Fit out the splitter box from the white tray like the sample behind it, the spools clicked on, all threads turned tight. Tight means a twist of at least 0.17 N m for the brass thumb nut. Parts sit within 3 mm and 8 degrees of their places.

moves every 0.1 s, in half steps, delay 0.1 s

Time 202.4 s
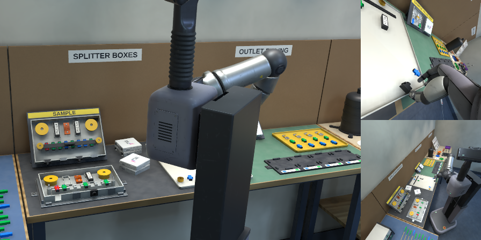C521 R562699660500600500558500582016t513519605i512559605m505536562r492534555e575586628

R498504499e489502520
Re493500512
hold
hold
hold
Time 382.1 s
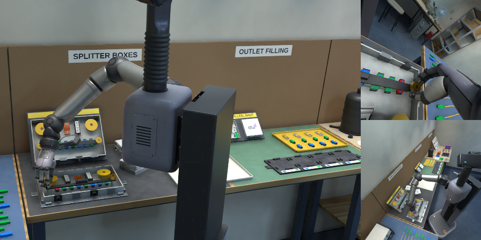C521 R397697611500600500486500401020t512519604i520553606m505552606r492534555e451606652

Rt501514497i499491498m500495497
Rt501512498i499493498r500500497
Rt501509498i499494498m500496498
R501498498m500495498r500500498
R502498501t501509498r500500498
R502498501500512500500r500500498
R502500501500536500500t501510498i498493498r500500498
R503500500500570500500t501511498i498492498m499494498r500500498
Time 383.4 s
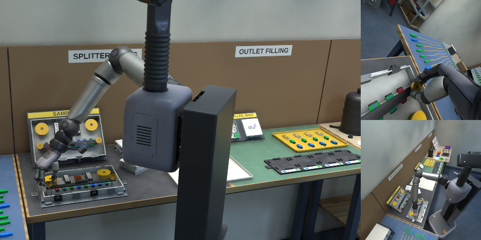C521 R397697611500600499416500446018t510520604i520550605m505551605r492535548e449592648

R503500502503648500500
R504500501503648500500e438496427
R506500499503648500500
R506500499501648498500
R505500497501648498500e452540444
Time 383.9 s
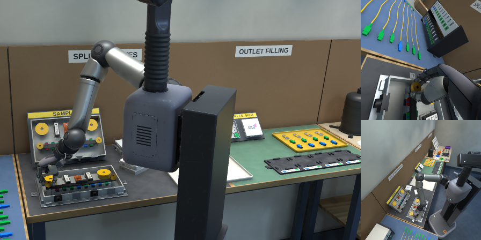C521 R397697612499600499413500549018t511521604i520550605m505552605r492536547e437591634

R504500495501650498500
R503500492501650498500
R503500492501648498500
R502500491500648500500t505515496r500501500
R501500493498648499500
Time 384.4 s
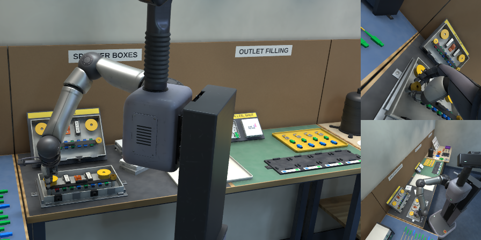C521 R397697612500600500503500600017t511521604i520551606m505552605r492536547e430601626

R501500493498648499500
R498500493498648499500
R498500493500648500500t505513497i498491497
R497500495500648500500
R497500498500648500500
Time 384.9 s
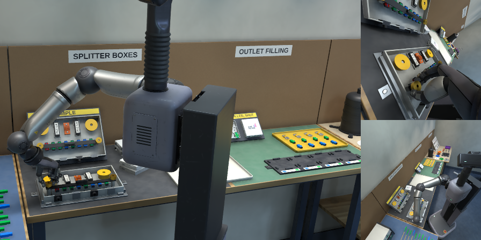C521 R397698611500600500590500544017t513523604i520552606m505553606r492537547e430612627

R497500498500650500500
R496500499499650502500t502512497i498489496
R497500500499650502500
R497500500500648500500
R499500502500648500500
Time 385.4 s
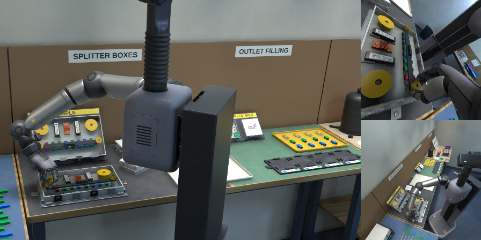C521 R397698611499600500581501441017t514522604i520552606m505552605r492537547e438615640

R499500502498650499500
R499500502497650500500
R500500500497650500500t501513497i498490497
R500500500500650500500
R503500500499636502500
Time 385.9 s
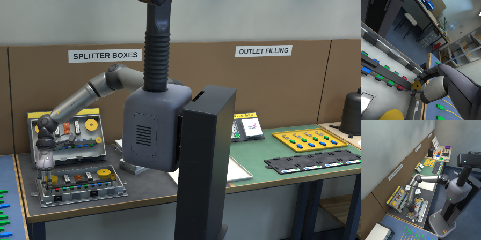C521 R397698611500600501486501401017t513522604i520552606m505552605r492537547e455609655

R503500500497614500500
R503500500496580502500t501507499i499495499m500497499
R503500500497544500500t501500500i500501500m500499500
R504500498500506500500t501499500i500502500m500502500
R502500497500472500500t501498500i500503500m500503500
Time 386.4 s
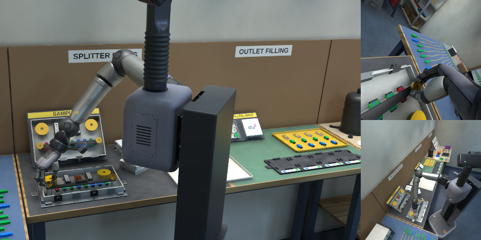C521 R397698611500600500429500429019t512521605i520553606m505553606r492537547e455599654

R501500498500436500500t501496500i500504500m500504500
R500500500500402500500t500494500i500509500m500508500r500499502
R500498503500378500500i500507500r500498505
R499496502500364500500t500499500r500498506
R500496497500360500500m500501500r500499505
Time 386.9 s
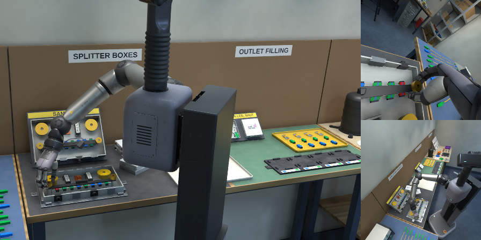C521 R397698612500600501481501402034t513515605i520561606m505561606r492535550e454613655

R501496496498360499500t500502500r500499504
R501498496498360499500
R501498496498360499500
R501498496500360500500
R502496497501360498500
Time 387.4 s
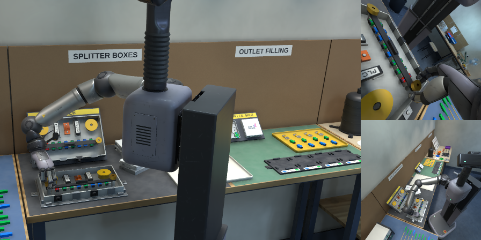C521 R397698611500600499575500434033t513517605i520562606m505562606r492534555e438618639

R501496498503360500500
R501496498503360500500
R501498498500360500500
R501498498500360500500
R501498498501360498500
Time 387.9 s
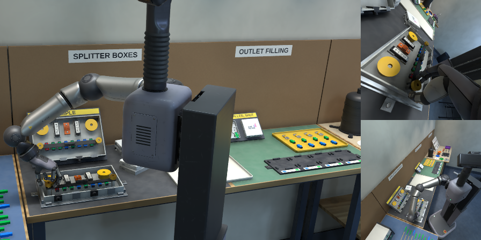C521 R397698611500600500595500531032t513517605i520562606m505562606r492534555e431614628

R501498496503360500500
R502498497500362500500
R502498497500362500500
R501498498500362500500
R502498497500360500500
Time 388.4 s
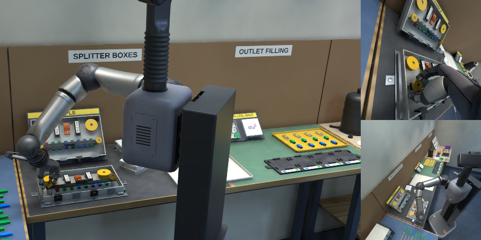C521 R397698611500600500522500598032t513517605i520562606m505562606r492534555e431604629

R502498497500360500500
R504498498500360500500
R504498498500362500500
R504498498500362500500
R502498497500362500500
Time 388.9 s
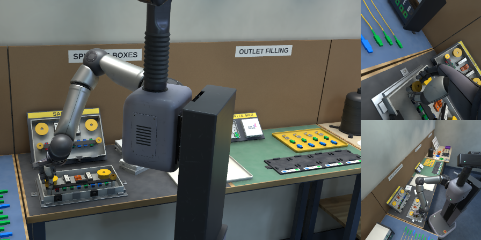C521 R397698611500600500427500569032t513517605i520562606m505562606r492534555e437593636

R501498498502360501500
R501498498502360501500
R502498497500360500500
R501498498500360500500
R502500501500360500500
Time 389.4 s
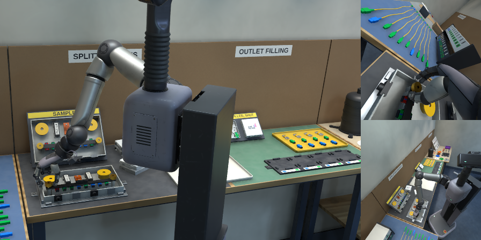C521 R397698611500600499404500473032t513517605i520562606m505562606r492534555e448591647

R503500505502374501500t500505500i500493500m500494500e544570553
R503500510502396501500
R501498506500428500500t500505500i500492500m500494500
R500498500500460500500t500505500i499492499m500494499
Rt500505500i499492499m500494499
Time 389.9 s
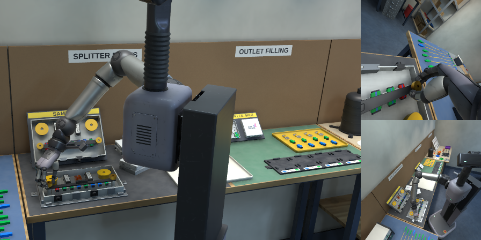C521 R397698612500600500452500412021t513522605i520555606m505556606r492534555e454602654

Rt500502499i499496499m500498499
Rt500508497i499495498m500497498r500500499
Rt500514496i499493497m500494497r500500497
R501498498500504500500t501515496i499491497m500493497
R500498497500524500500t500513496
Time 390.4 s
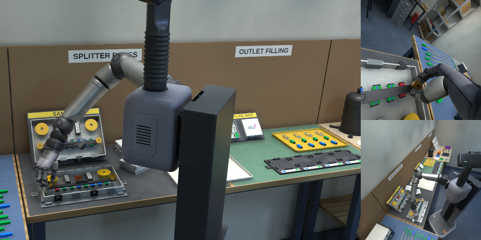C521 R397698612500600500455500411018t513523604i520553606m505555605r492534553e454602654

R500498497500550500500r500500498
R499498494500586500500r500500498
R499498494500616500500r500500498
R500498497500636500500t503514496i498494498r500500498e447434438
R500496500500644500500
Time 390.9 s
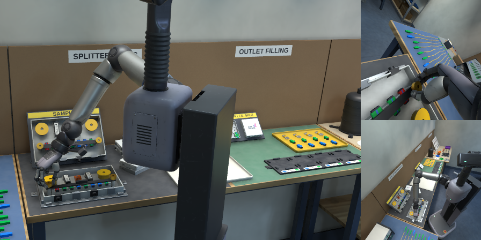C521 R397698611500600499411500455018t510522604i520551605m506554605r492534550e449593649

R502498501503646500500t505515496r500501498e439476429
R502498501503646500500
R503498500503644500500
R503498500501644498500
R502498497501644498500t504515496r500501499
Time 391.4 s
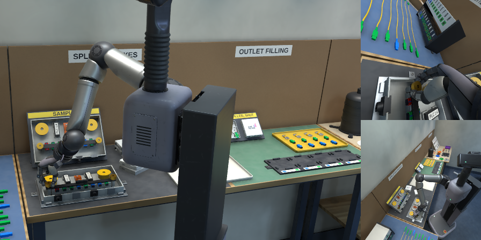C521 R397698612499600499418500557018t512522604i520552605m506554605r492535548e437591634

R504498495501646498500e462542457
R502498494501646498500
R502498494500644500500
R502498494500644500500
R501498493500644500500
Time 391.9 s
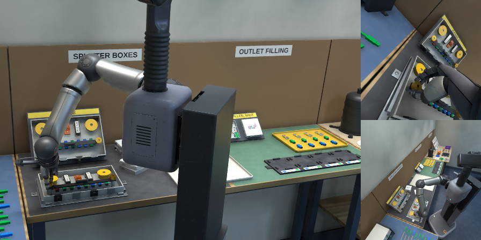C521 R397698612500600500500500600018t513523604i520553605m506554605r492536547e431599628

R499498494498644499500
R499498494497644500500
R501498496499644502500
R500498497500644500500
R500498497500644500500t503512497i499491498r500501499
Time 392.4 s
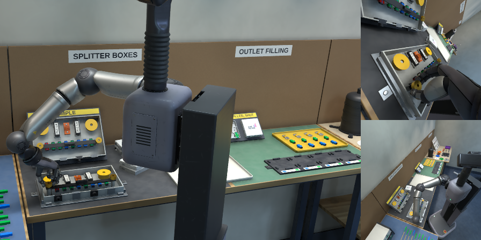C521 R397698611500600500592500539018t513524604i520554606m506555605r492536547e430612627

R500498497500644500500
R500498497499644502500
R500498500499644502500
R500500500500644500500
R500498500500644500500
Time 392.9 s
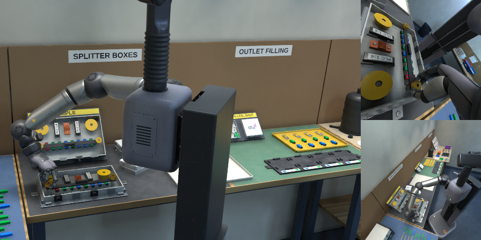C521 R397698611500600500578500438018t514524604i521554606m506554605r492537547e438616639

R500498500500644500500
R500498500500644500500t501513496i498491497
R501498498499644502500
R501498498499646502500
R502498497499646502500
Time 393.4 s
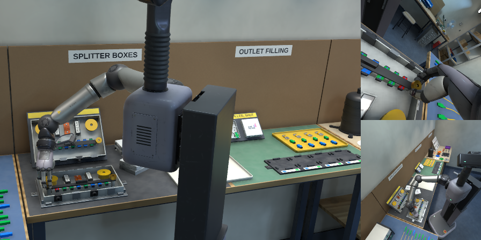C521 R397698612500600501483501401018t514524604i521553606m506554605r492537547e454611655

R502500494499640502500
R502498494497620500500
R501496498497594500500t502510498i499495499m499496499
R502496501499558502500t501504499i500499500m500499500
R502498501502524501500t501500500i500502500m500501500
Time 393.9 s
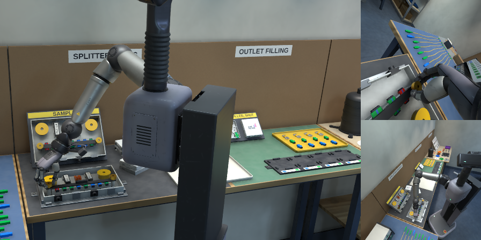C521 R397698611500600499417500445018t512522604i521552606m505554605r492537547e450593649

R501498498502486501500t501499500i500503500m501502500
R501500498500452500500t501497500i500504500m500503500
R500500497501416498500t501496500i500505500m500504500e561602564
R499500504503390500500t501495500i500507500m500505500r500499504
R499498507502372501500t501495500m500504500r500497505
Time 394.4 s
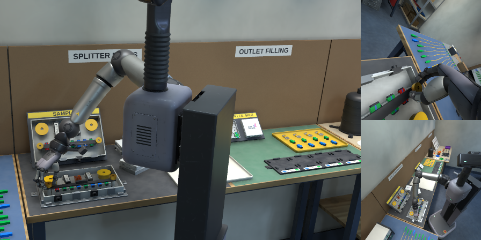C521 R397698610501600500443501418029t513517604i521559606m506559605r492536547e457605656

R501498506499362502500t500498500i499503500r500498506
R500496500497356500500t500501500r500499505
R501496496497352500500r500500504
R501496496498352499500
R501496496498352499500
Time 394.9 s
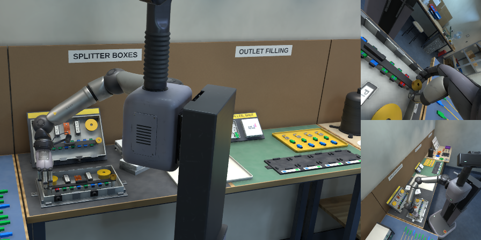C521 R397698612499600500543500410032t513517604i520562606m506561605r492534555e446617647

R501496496501352498500
R501496496501352498500e435490412
R502496497503354500500
R501496498503354500500
R501496498501354498500
